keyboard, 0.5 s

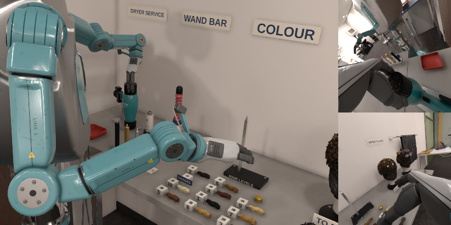R 170 411 782, 27 55 79, 95 -3 -30, 96, tips 15 -12 123, 21 106 124, 4 106 125. L -154 478 1531, 0 100 0, 0 0 100, 69, tips 15 -4 125, 21 -89 126, 4 -89 126. Base. Camera 1447, 2 36 93, 100 -5 0

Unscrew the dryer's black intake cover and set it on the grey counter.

L> d1 f1 q31 x31 thumb 1 -11 0 index 1 10 0 middle 0 9 -1
